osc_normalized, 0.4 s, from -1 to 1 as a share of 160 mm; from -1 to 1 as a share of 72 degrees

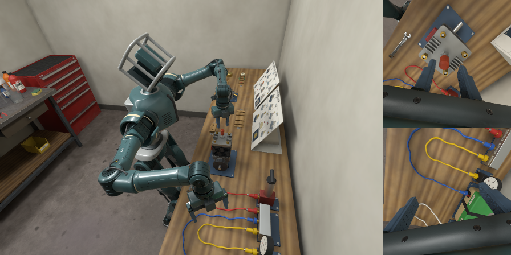R 453 -484 308, 12 -1 -99, 82 57 9, 110. L 414 20 301, 1 0 -100, 87 50 1, 40. Base. Camera 548 -825 992, -27 73 -63, 96 28 -9

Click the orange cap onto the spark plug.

[0.000, 0.000, 0.000, 0.000, 0.000, 0.000, -1.00, 0.004, 0.498, 0.254, 0.000, 0.000, 0.000, 0.28, 0.000, 0.000, 0.000]
